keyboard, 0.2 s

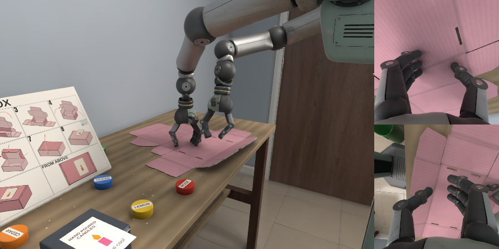R 113 334 933, -11 97 -23, -94 -3 34, 29, tips 0 -17 141, 23 30 146, 0 30 146, -23 30 146. L -1 402 1031, 0 100 0, -93 0 -37, 60, tips 0 39 145, 23 -38 147, 0 -38 146, -23 -38 146. Base. Camera 423, 0 30 95, 100 -2 0

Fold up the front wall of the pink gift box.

R> z11 thumb 0 -16 4 L> z3 thumb 0 1 -1 index 0 -1 -1
